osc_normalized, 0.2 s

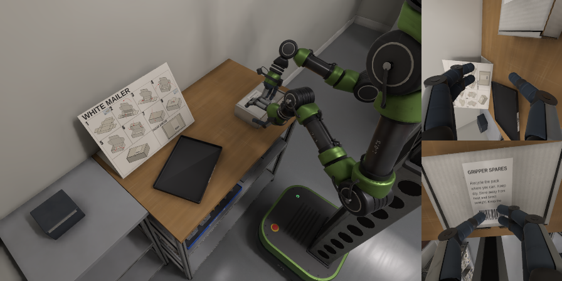R 483 -60 97, 4 0 -100, 1 -100 0, 21, tips 0 -20 145, 12 18 146, -12 18 147. L 448 118 165, 87 0 -50, -50 0 -87, 60, tips 0 39 145, 12 -38 147, -12 -37 147. Base. Camera 94 790 929, 40 -46 -79, -75 -66 1

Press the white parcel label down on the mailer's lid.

[-0.013, -0.002, -0.049, 0.000, 0.000, 0.000, 0.67, 0.000, 0.000, 0.000, 0.000, 0.000, 0.000, 0.000, 0.000, 0.000, 0.000, 0.000, 0.000, 0.000, 0.000, 0.000, 0.05, 0.000, 0.000, 0.000, 0.000, 0.000, 0.000, 0.000, 0.000, 0.000, 0.000, 0.000, 0.000]
